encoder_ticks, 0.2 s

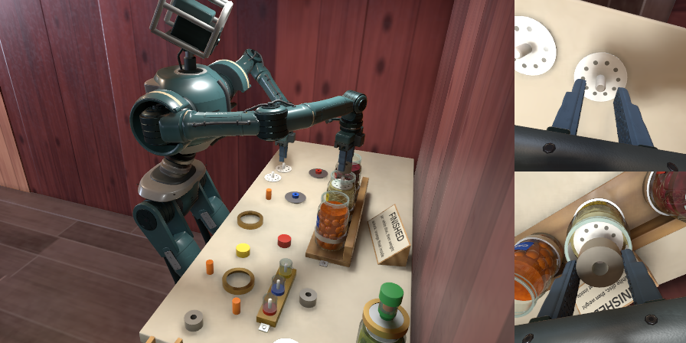R joints 96 -8 -94 50 -82 91 -108, 531 76 223, 0 0 -100, 26 97 0, 45. L joints 53 100 -88 134 70 -62 39, 238 384 59, 0 -1 -100, 0 100 -1, 31. Torso joints 399. Base. Camera 642 -1092 791, -29 83 -47, 94 34 2
3142,1958,982,2612,1113,3078,823,45,2654,3183,1052,3572,2841,1345,2497,31,399,0,0,2048

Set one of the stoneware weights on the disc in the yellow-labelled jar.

3126,1973,976,2636,1104,3055,832,42,2642,3161,1041,3549,2824,1362,2502,31,399,0,0,2048
